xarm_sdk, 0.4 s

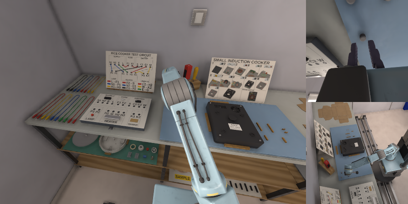R 663 197 56, 0 0 -100, 0 -100 0, 25. Base. Camera 23 198 598, 74 12 -67, 16 -99 0
arm.set_servo_cartesian([662.8, 196.6, 56.3, 179.7, -0.2, 0.0])
arm.set_gripper_position(290)
base.move(0.0, 0.0, 0.0)

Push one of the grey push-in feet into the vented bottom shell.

arm.set_servo_cartesian([663.5, 191.7, 42.3, 179.8, -0.2, 0.1])
base.move(0.0, -0.2, 0.0)
